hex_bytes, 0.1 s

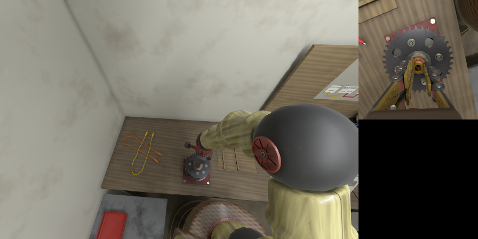R 113 821 266, 0 100 -1, -37 -1 -93, 20. Base. Camera 975, 0 82 57, 100 0 0

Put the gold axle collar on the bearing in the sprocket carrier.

7FE805817800800800FFF800800800
